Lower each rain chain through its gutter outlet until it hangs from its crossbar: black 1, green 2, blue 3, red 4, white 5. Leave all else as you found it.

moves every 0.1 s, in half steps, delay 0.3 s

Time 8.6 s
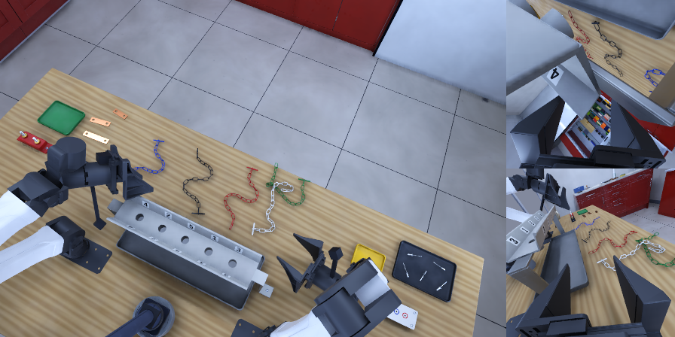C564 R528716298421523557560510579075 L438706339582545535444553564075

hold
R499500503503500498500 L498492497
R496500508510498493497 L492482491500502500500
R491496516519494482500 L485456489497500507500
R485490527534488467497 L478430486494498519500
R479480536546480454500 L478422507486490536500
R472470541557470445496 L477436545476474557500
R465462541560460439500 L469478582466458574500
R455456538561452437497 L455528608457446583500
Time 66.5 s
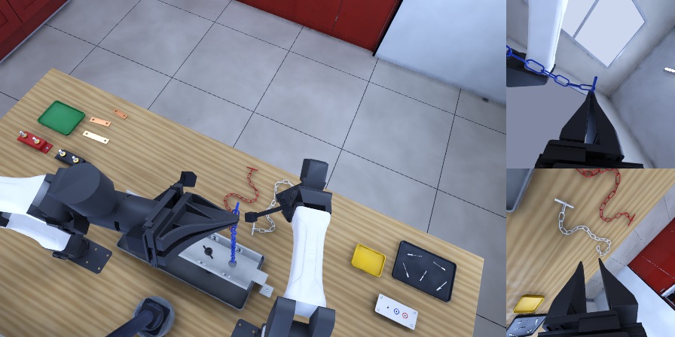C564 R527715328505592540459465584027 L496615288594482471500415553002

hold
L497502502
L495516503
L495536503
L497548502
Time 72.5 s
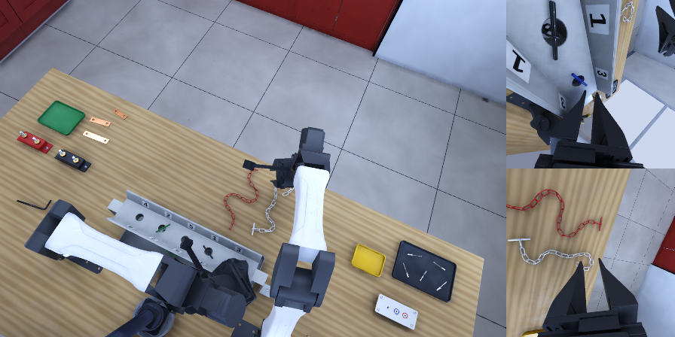C564 R520716353489593535502465594027 L502701285564574522557435550016

R473598506458524517500 L378470622487470521500
R482580495468514510500 L368494633484466523500
R491554494 L364514627481464522500
R494530495 L364526617477462520500
L367534610476460519500
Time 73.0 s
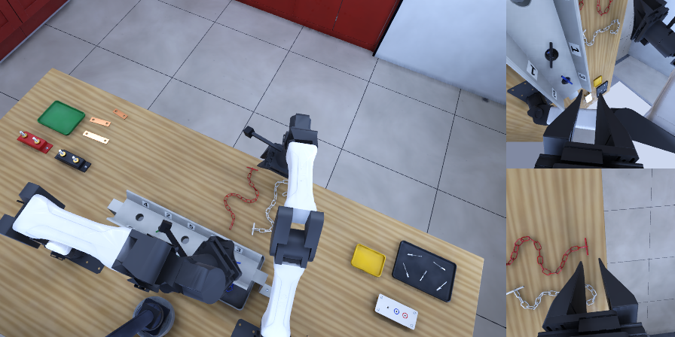C564 R513731368477595519536490593027 L491687297563574524552437558027

R496506498495502503500 L369540606474458515500
L372542604473454511500
L374546603472452509500
R495502496 L379556599473450506500
L385568598473448504500
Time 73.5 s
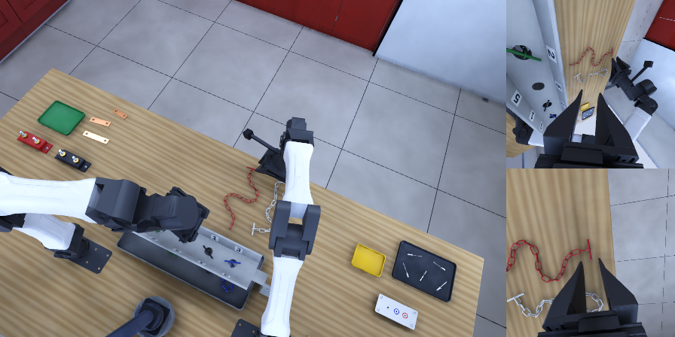C564 R513738368476596512539498592027 L467690322548582531540448576027

L392578590474450501500
L408580585478452496500
L426576577483458492500
L444566570488464489500
L461552560492472488500
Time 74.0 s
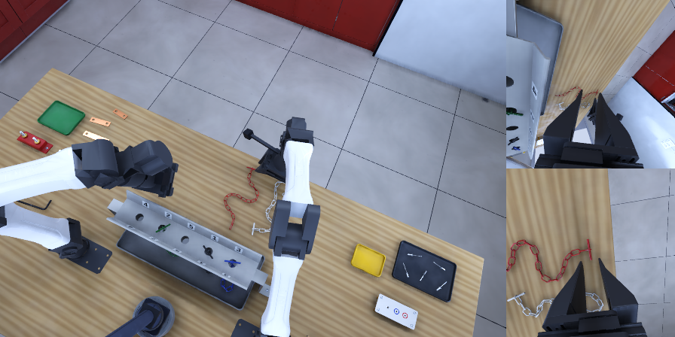C564 R513738368475596511539499592027 L440703345529590533509463593027

L474536551495480489500
L490520538498488489500
L498510526500494493500
L503504515
hold
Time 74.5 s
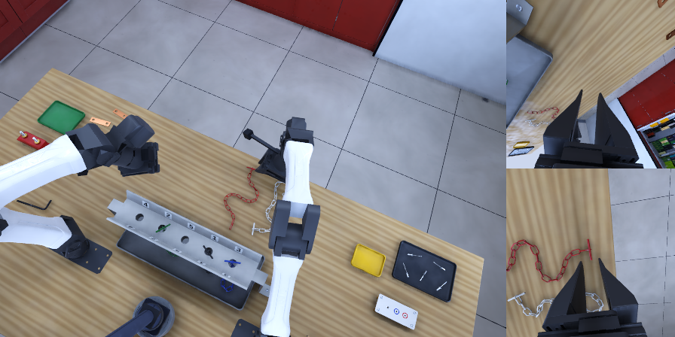C564 R513738368475596511539499592027 L427714357523592532485471595027

hold
hold
R494516502
R492530503
R492540503
R495542506
